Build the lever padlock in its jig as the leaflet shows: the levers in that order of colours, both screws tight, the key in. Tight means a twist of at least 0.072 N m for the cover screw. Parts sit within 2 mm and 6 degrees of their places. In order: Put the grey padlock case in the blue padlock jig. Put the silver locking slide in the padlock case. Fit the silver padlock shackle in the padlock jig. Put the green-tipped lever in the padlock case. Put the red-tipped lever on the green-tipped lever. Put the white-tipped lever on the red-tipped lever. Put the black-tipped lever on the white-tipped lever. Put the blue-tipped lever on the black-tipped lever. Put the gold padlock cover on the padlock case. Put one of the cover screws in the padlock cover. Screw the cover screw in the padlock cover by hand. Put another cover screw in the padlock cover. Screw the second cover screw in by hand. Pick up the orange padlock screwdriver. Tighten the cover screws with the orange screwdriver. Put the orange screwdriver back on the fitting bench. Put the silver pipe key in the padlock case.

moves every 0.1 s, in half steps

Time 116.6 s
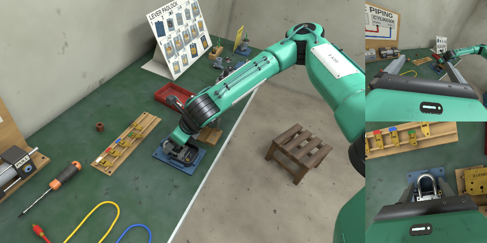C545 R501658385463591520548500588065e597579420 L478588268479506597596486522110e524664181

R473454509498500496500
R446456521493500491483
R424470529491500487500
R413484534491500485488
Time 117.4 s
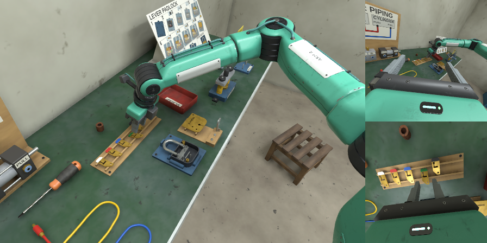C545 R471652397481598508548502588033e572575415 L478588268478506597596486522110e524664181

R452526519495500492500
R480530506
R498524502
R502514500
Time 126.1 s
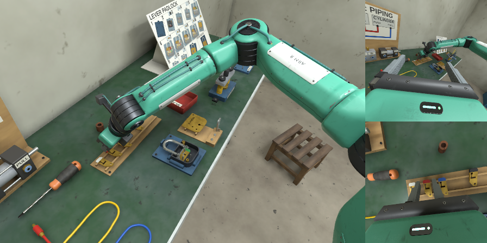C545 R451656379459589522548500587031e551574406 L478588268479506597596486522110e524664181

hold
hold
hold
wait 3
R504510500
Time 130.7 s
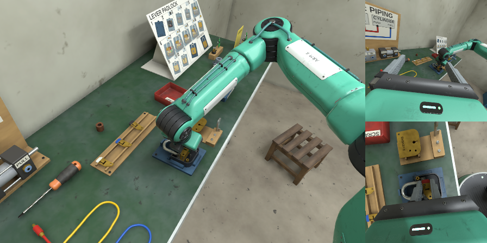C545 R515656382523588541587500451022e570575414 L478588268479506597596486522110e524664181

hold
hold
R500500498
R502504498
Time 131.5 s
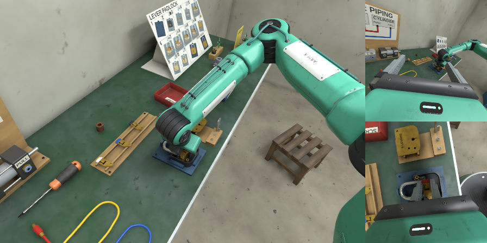C545 R515659381523588541587500451022e569576414 L478588268479506597596486522110e524664181

R502506500
hold
hold
hold
R502498498500498500510
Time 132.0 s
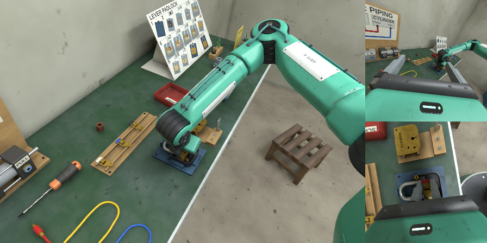C545 R515660381523588541587500451022e569577414 L478588268479506597596486522110e524664181

R502498498500498500505
R502498498500500500500
hold
hold
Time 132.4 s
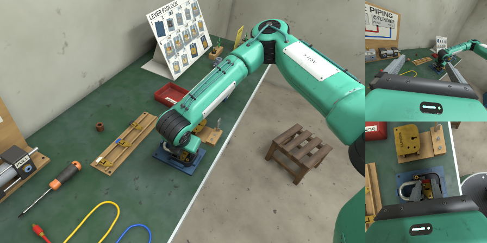C545 R515660381523588541587500451027e569577414 L478588268479506597596486522110e524664181

hold
R500478498
R494460497498496500500
R463452491492476501500
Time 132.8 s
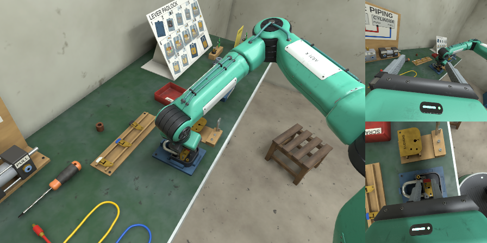C545 R514655381522589541589499454027e570575414 L478588268479506597596486522110e524664181

R430458486486454501503
R402468481484438501500e460478484
R392480478484430501500e456482482
R390488478488426503500e460488484
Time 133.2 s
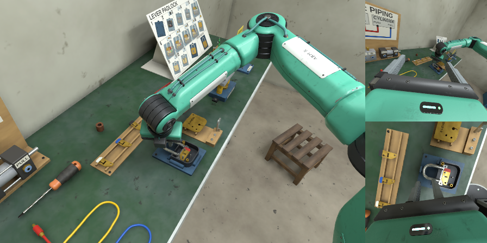C545 R493649377504593536600497498030e564571412 L478588268478506597596486522110e524664181

R392492480490426505503e462494483
R392496480497426506500e460498482
R392500478501426508500e456500478
R390506478505426510500e454504476
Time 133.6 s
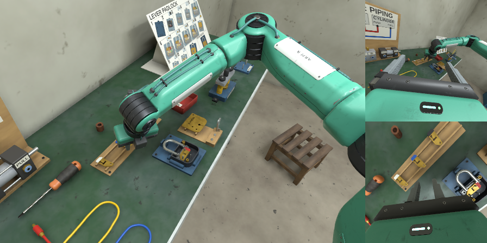C545 R470649373482594530587501549033e555570407 L478588268478506597596486522110e524664182

R392508478507426509500
R394512480511428511500
R404518481513434513500
R432526486511454509500
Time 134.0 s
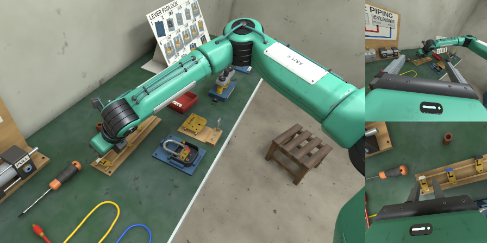C545 R449652369462590523553501585033e546573402 L478588268478506597596486522110e525663181

R465530491507476505500
R487526495502490504500
R498516498
hold
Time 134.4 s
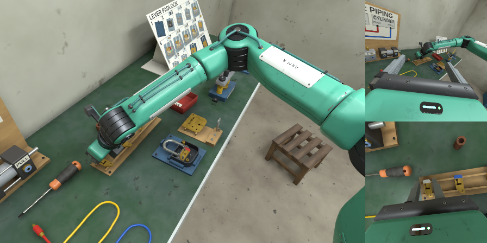C545 R446657368459588522548500588033e544576401 L478588268479506597596486522110e525663181

hold
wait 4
R500512500
R500524500
R502524498502502500500e487510491
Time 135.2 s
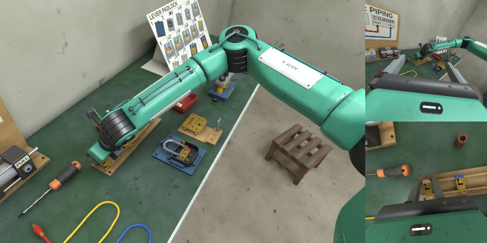C545 R446660368459588522548500588033e543577400 L478588268479506597596486522110e525663181

R502514498e491502493
hold
hold
hold
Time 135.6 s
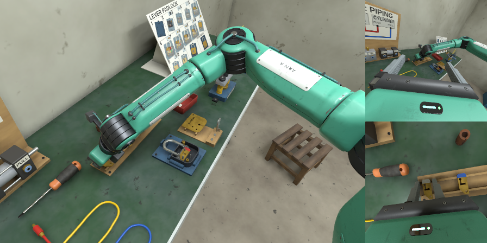C545 R446662368459588523549500587033e543577400 L478588268479506597596486522110e524664182

R502498500500500500467
hold
hold
hold
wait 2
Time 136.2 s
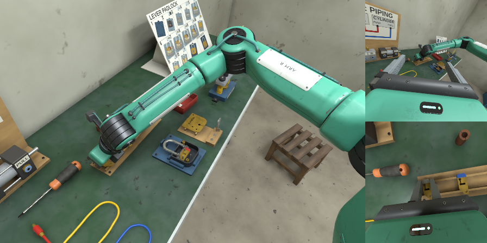C545 R446662368459588523549500587022e543577400 L478588268479506597596486522110e524664181

R502478498
R506458499498504500500
R533444505494520497500
R565444510489538493500
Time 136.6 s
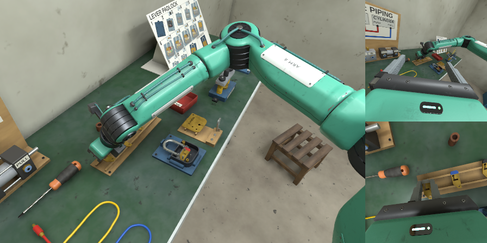C545 R450654369463590524556501582022e545575401 L478588268479506597596486522110e524664182

R590456516489556491500e534476521
R606474518489568489500e536484521
R614486520491576489500e540492522
R616494519493576491500e538502521
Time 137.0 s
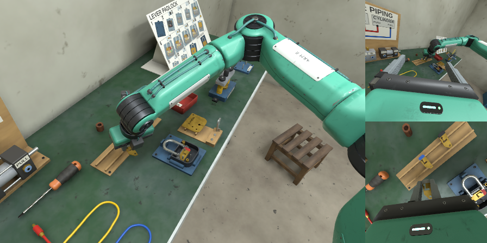C545 R471649373482594530588502547022e554571407 L478588268479506597596486522110e524664182

R616496519499578492500e536500519
R618500519503576494500e536502517
R616504519507576493500e536508517
R614506518510574495500e536508515
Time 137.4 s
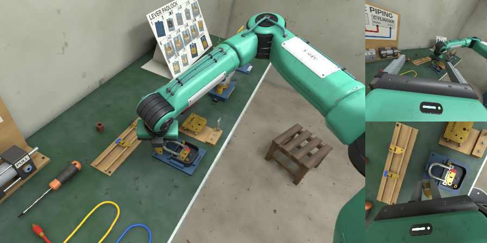C545 R495649378504593536600498494022e563572411 L478587268479506597596486522110e524664181

R614510518516574497500
R606514516518568496500
R577518511514550497500
R549524506510530499500
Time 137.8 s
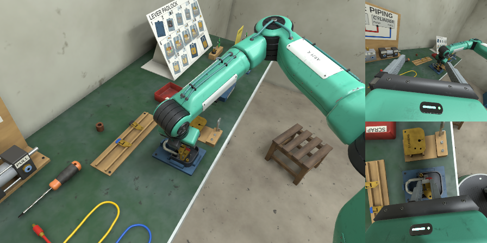C545 R513653381522589540589499454022e570574414 L478587268479506597596486522110e524664182

R522520502506514499500
R508514499
R502506498
hold
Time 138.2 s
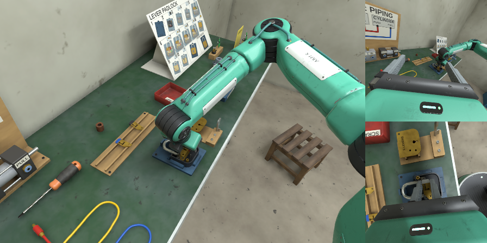C545 R515656381524588541587499451022e570576414 L478588268479506597596486522110e524664182

hold
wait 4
R502500498
R502502498
R502506498500502500500
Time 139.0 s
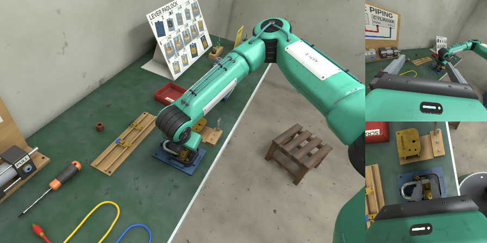C545 R515656381524588541587499451022e570576414 L478588268479506597596486522110e524664182

R502506498
R502508498
R502506498
R500506498
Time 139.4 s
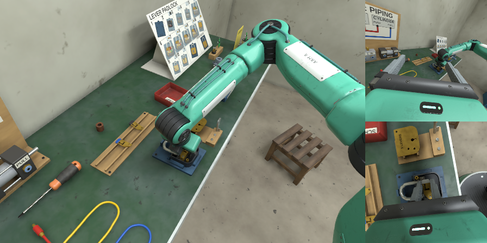C545 R515658381524588540587499450022e570577414 L478588268479506597596486522110e524664182

R500506498
R502504500
hold
R502498498
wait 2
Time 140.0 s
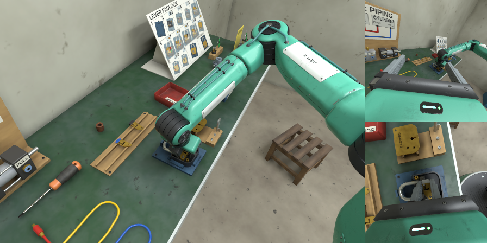C545 R515659381524588540587499450022e569577414 L478588268479506597596486522110e524664182

R502498498500500500510
R502498498500500500505
hold
hold
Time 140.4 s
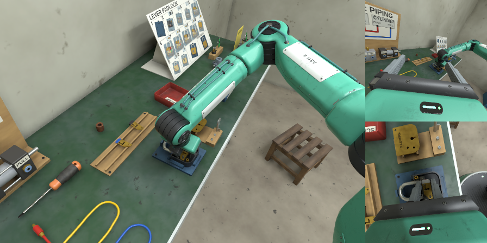C545 R515660381524588540587499450027e569577414 L478588268479506597596486522110e524664182

hold
hold
R500478500
R496460502500494502500
R473454515494474505500e516478504
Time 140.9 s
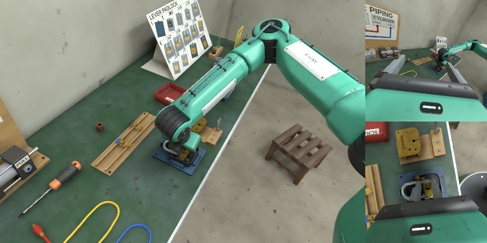C545 R514656382523588541587500451027e571576414 L478588268479506597596486522110e524664182

R449462531491450507503e523478506
R432472542491434507500e527484508
R428484543493428509500e527496508
R424490543499426510500e523498506
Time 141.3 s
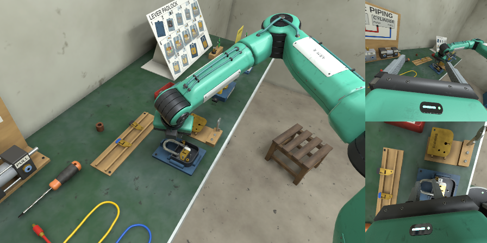C545 R501650389501592540600502492030e576573416 L478588268479506597596486522110e524664182

R424492545503426512503e523500506
R424496545509426511500e514502503
R424500545513426511500
R426502543519428512500
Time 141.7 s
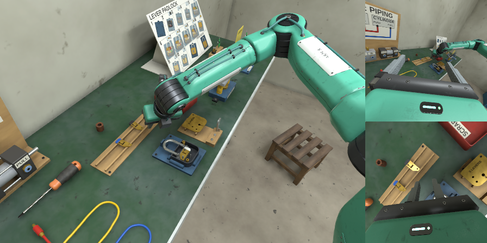C545 R485649399473589538590508544033e580573417 L478588268479506597596486522110e524664181

R426504543525430512500
R430508543529434511500
R433510538529438511500
R450518527523456510500
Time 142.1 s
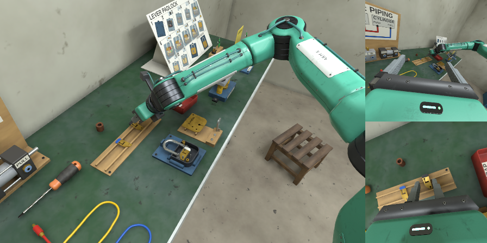C545 R470651408449579535558502581033e581575417 L478588268479506597596486522110e524664181

R471526515515474507500
R488524505506488503500
R498514500502496502500
R502504498
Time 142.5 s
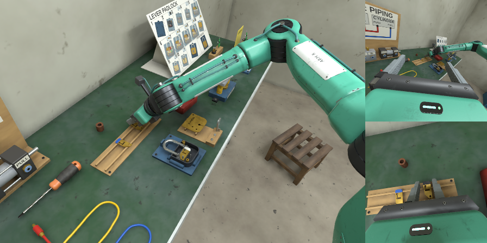C545 R466656411443575534548498588033e579577417 L478588268479506597596486522110e524664181

hold
hold
hold
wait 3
R500502498502500504500e494498499
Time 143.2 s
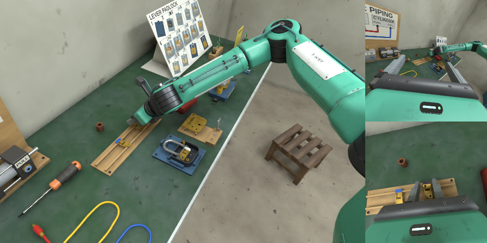C545 R466656410442574534548498588033e579577417 L478588268479506597596486522110e524664181

R500508498503500508500
R500514498503500510500
R502516498501500508500
R502512498
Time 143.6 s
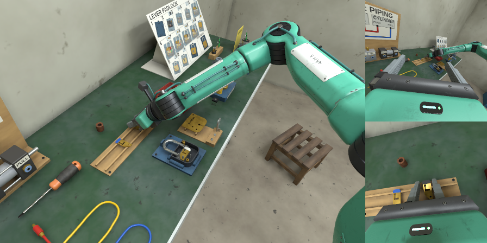C545 R465660410438571534548500588033e579579417 L478588268479506597596486522110e524664181

R502508498
hold
hold
R502496498502500500467
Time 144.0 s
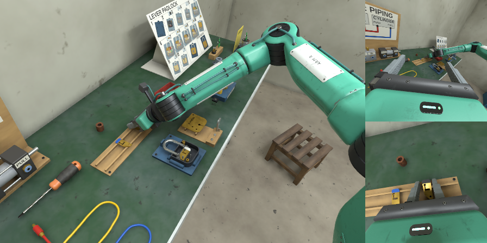C545 R465661410438571535548499588033e579579417 L478588268479506597596486522110e524664181

hold
hold
hold
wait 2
R502478498
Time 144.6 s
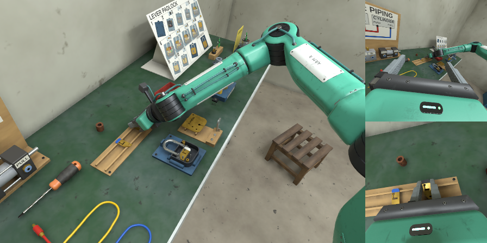C545 R466660410438570535548499588022e579579417 L478588268479506597596486522110e524664181

R504456498498504500500
R521438486488518497500
R542436474477532492500
R561456462471548489500
